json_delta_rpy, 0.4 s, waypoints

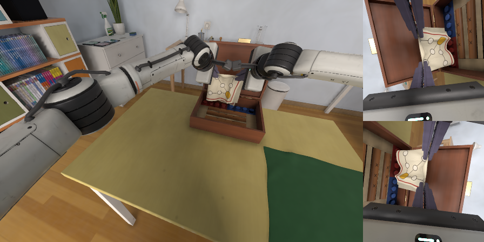R 710 -245 182, 84 -2 -54, 53 -19 83, 4. L 743 -152 181, 71 -44 -55, -53 19 -83, 3. Base. Head 0 42. Camera 154 0 431, 74 0 -67, 0 -100 0

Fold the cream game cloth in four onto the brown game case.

{"right": {"position": {"x": -2.6, "y": -1.0, "z": -4.7}, "rotation": {"roll": 0.0, "pitch": 0.3, "yaw": -0.4}, "grip": 0.00}, "left": {"position": {"x": -0.9, "y": 3.4, "z": -4.7}, "rotation": {"roll": 0.3, "pitch": 0.2, "yaw": 0.2}, "grip": 0.00}, "base": {"forward": 0.0, "left": -0.1, "turn_left": 0.0}}
